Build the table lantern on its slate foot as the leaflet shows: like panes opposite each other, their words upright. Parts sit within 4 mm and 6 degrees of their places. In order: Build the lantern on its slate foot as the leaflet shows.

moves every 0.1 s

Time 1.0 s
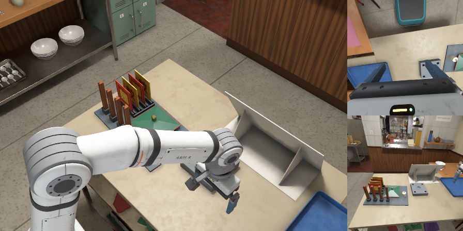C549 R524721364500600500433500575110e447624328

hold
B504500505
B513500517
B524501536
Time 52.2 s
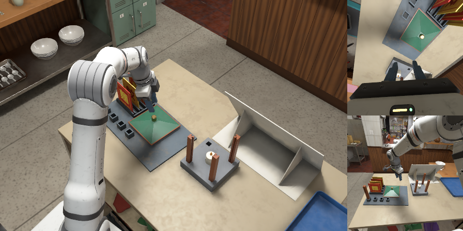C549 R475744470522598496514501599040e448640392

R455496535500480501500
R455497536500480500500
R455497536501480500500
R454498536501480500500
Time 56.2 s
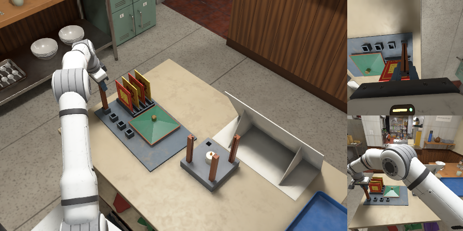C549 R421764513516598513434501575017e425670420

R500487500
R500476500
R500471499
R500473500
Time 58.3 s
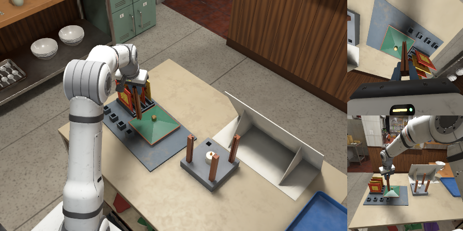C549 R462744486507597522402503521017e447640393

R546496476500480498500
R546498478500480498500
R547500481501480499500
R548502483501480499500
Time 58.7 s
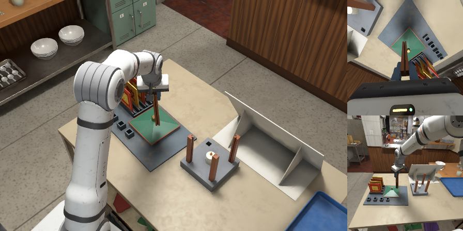C549 R481743478502597524400504493017e455638387

R549505483501480499500
R549506483501480499500
R549507482501479499500
R550507482501479499500
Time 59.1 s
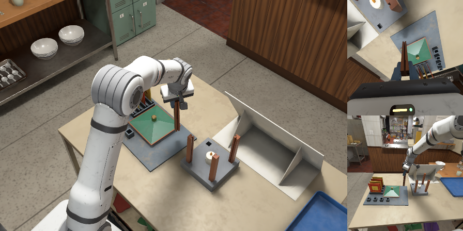C549 R501746471496597525406505466017e466639386

R551508482502480499500
R551508483502480499500
R550509483502480499500
R547508484501481500500
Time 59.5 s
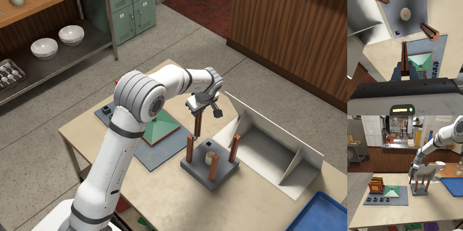C549 R521749464489596526420507441017e478644385

R537507487501486500500
R524504491501490500500
R511502495
hold
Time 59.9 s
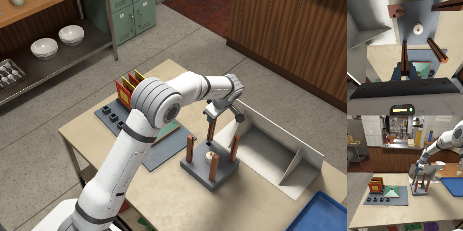C549 R532751460485596525429507430017e486649385

hold
hold
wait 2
R500504500
R499508500
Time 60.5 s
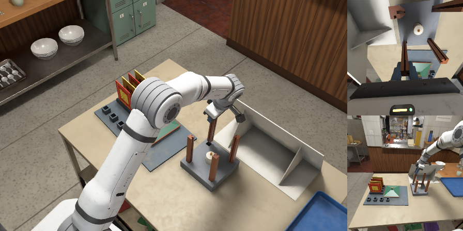C549 R533751460485596525429507430017e486649386

R499511500
R500511500
R500509500
R500506499
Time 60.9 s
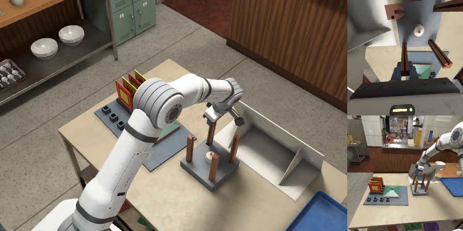C549 R532756460485596525429507430017e487651387

R500503499
R500502498
R500502498499500500500
R500502498497500500500
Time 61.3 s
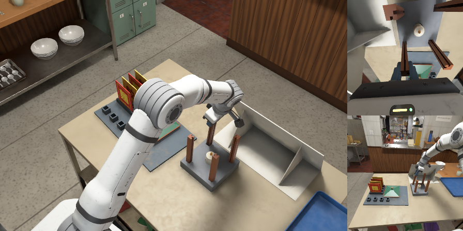C549 R532757459485595526429508430017e487651387

R500504501495500499500
R501505504494500499500
R501506507493500499500
R501507507493500499500
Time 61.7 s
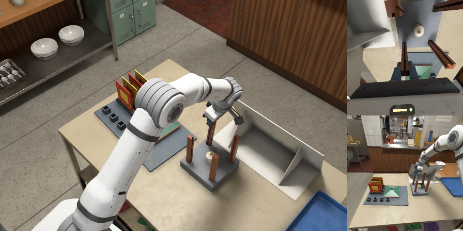C549 R532758461484597520429503429017e488653390

R500508505495499499500
R500509503497500499500
R500509501
R501509501499500500500
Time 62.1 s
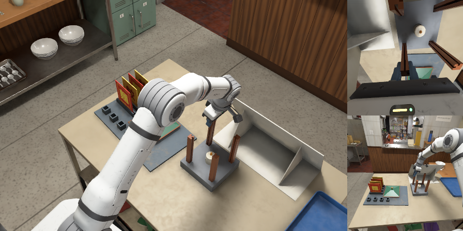C549 R532762463485598515429500429017e489657393

R500508500
R500505500
R500502499
hold
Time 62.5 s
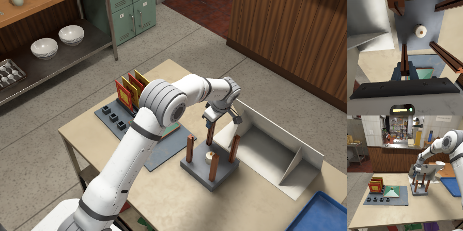C549 R532764463485598515430500429017e489658394

hold
hold
R500501500500500499523
hold
hold
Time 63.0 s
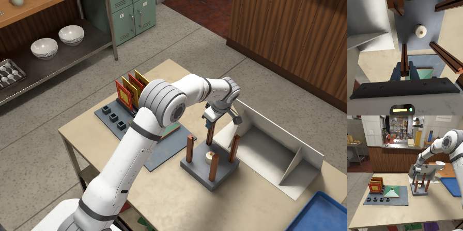C549 R532764463485598515430500429024e489658394

hold
hold
hold
hold
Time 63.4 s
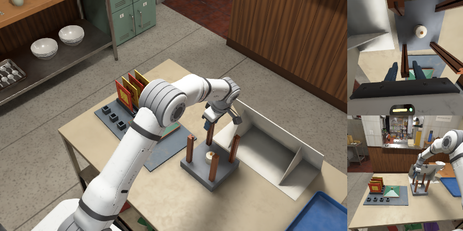C549 R532765463485598515430500429040e489658394

hold
R500492500
R500484500
R500475500
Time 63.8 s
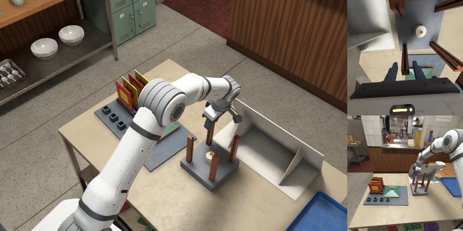C549 R532762463485598515430500429040e488657393

R499472500500500501482
R493472505
R485476512
R472481523
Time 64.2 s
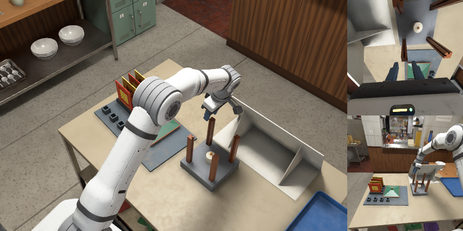C549 R531752464485598515430500429036e485653391

R462485532500501500500
R456491536501502501500
R455496537
R455501538502501502500
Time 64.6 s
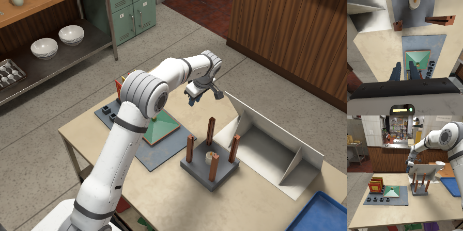C549 R516747477484597516428500430022e477652397

R455504539
R454507538502501502500
R455508537
R455509537502501502500
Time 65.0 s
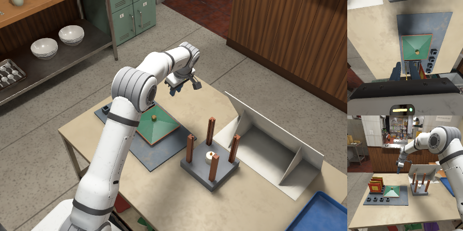C549 R497749492483597518428500431022e470657405

R455509538502501502500
R455510538503502502500
R456510537
R456511537503501502500
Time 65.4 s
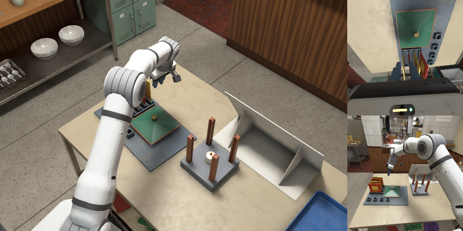C549 R477753509481596521426500432022e463664414

R456511538503501502500
R457511537503501503500
R459510534503501502500
R468508527502501502500
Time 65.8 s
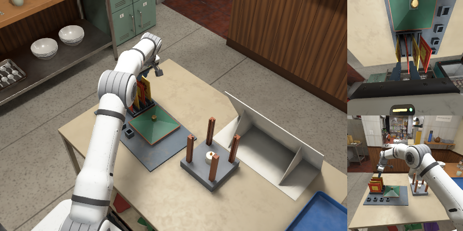C549 R460758524478595524425500433022e456675422

R478505518
R490502509
hold
hold
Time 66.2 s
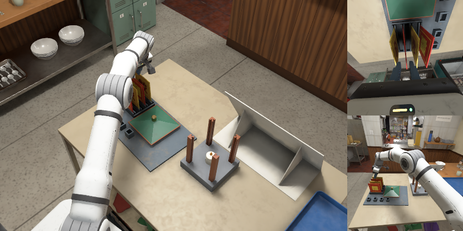C549 R454759529478594525425500434022e453680425

hold
hold
R500507499501500500500
R500516499
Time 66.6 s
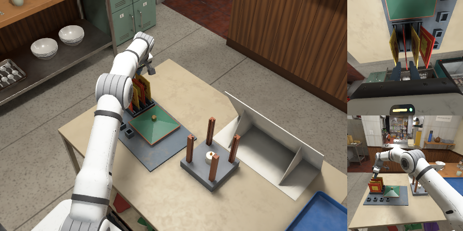C549 R454761529478594526425500434022e453680425

R500524499
R501525500
R500523500
R500517500
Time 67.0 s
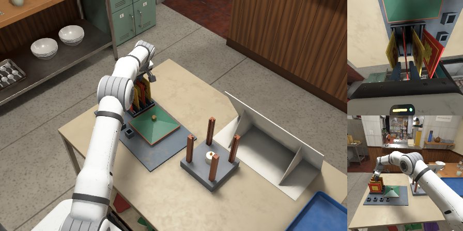C549 R454770529478594526425500434022e453683427

R500510500
R500504500
hold
R500499499500501501478
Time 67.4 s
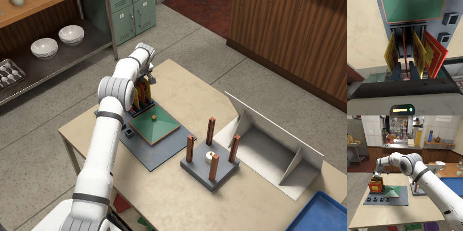C549 R454773529478594526425500434022e453685427

hold
R500499500500500500500
hold
R499500500
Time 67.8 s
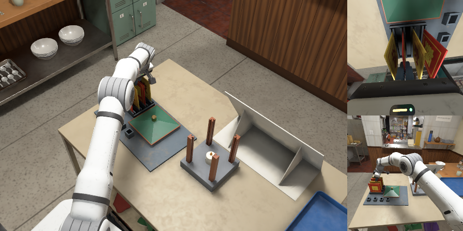C549 R454772529477594526425500434002e454685427

hold
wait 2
R500494500
R500487500
R500476500
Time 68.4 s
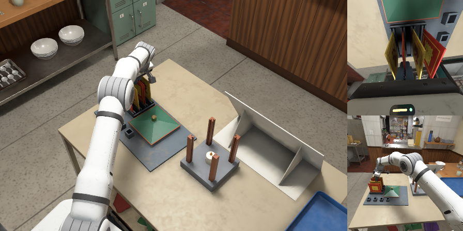C549 R454770529477594526425500434002e453684427

R500471499
R500473499
R500481500
R500491500
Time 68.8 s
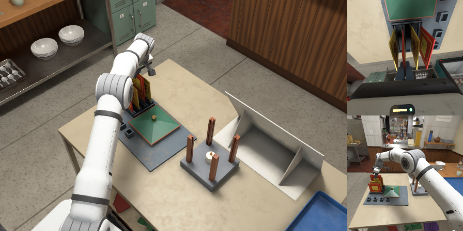C549 R454760529477594526425500434002e453679425

hold
hold
hold
R504496494
R510491486
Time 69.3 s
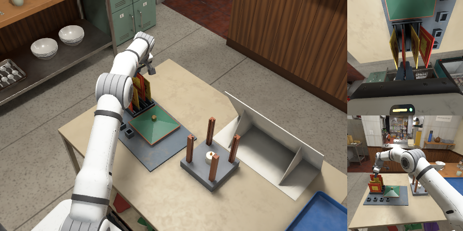C549 R455759528477594526425500434002e453678424

R521483474
R528479464500499500500
R533475459
R534474458
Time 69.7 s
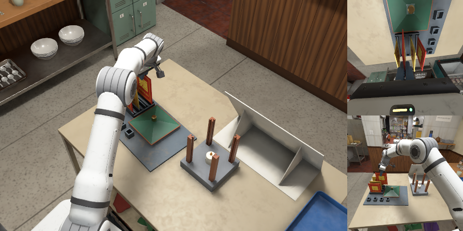C549 R465752516477594526425500434002e458664415

R536474458499499500500
R536475458
R537474459499499500500
R536474460500499500500
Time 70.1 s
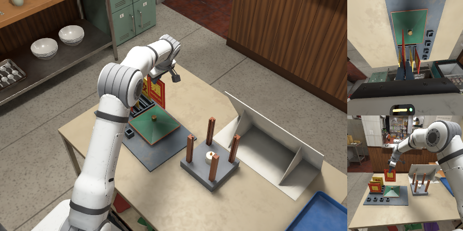C549 R479741499477594526426500433002e463651402

R537474460500499500500
R537475460
R538475460499499500500
R537476459499498500500
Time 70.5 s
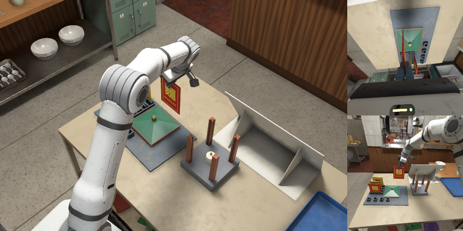C549 R492732485476594526426500432002e467643390

R536477457
R534479455
R532481453500499500500
R531484451
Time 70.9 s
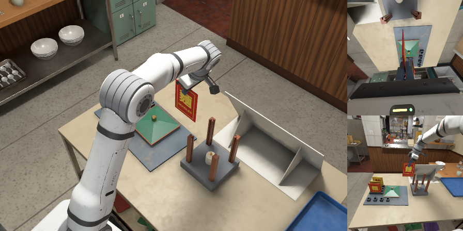C549 R508722465475594526428500431002e470637379

R528488449
R525492447499499500500
R521497446499498499500
R517500448
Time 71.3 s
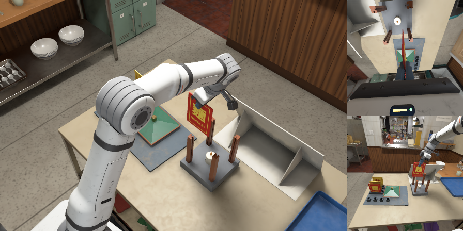C549 R518719444475594525429500430002e471632367

R511502458
R506503472
R503503487
R501501496
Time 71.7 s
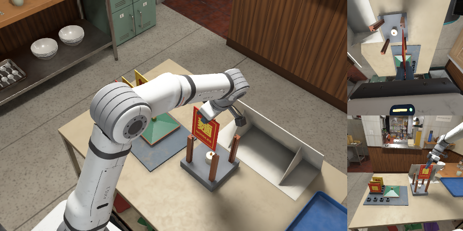C549 R522720431476594525429500429002e470630361

hold
hold
R500505500
R501509500
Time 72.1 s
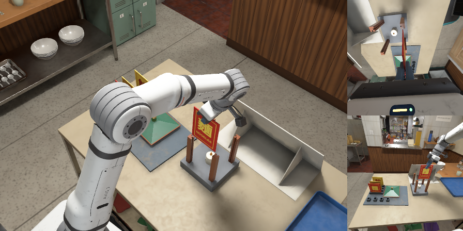C549 R522720431476594524429500429002e470630361

R501511500
R500508500
R499507500
R500506500
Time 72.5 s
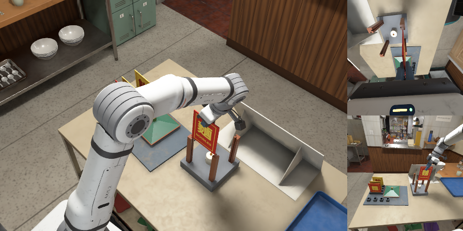C549 R522724431475594524429500429002e471630362

R500506500
R500505500
hold
R500501499
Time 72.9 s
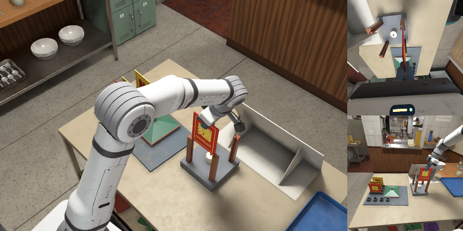C549 R522726431476594524429500429002e471631362

hold
hold
hold
R500507500
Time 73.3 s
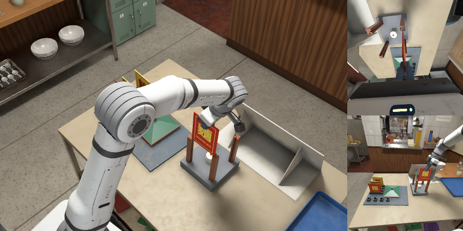C549 R522726431476594525429500429002e471631362

R500517500
R500530500
R500538501
R500544500
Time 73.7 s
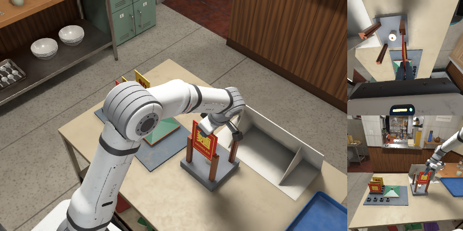C549 R522739431475594524429500429002e475633365

R500545500
R500544499
R500542500
R500537500500500500500
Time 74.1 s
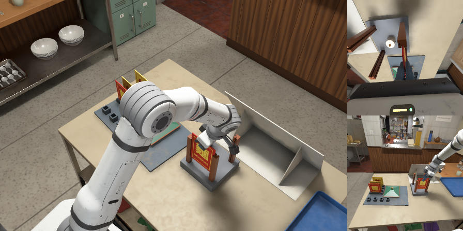C549 R522757431475594524429500429002e482639371

R500530500
R500521500
R500513499
hold
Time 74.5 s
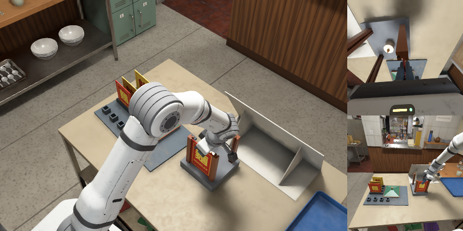C549 R522765431475594524429500429002e486643375

R500501500
hold
hold
R500500500500500500520
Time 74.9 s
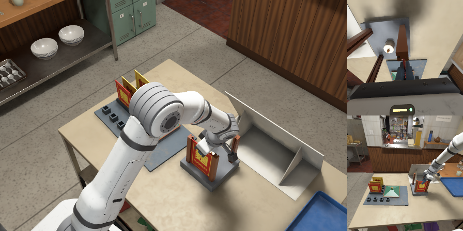C549 R522765431475594524429500429002e486643375

hold
hold
hold
hold
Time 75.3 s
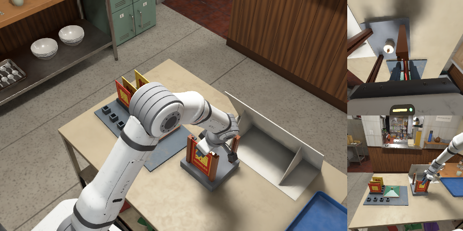C549 R522765431475594524429500429022e486643375

hold
hold
hold
R500499500
R500492500
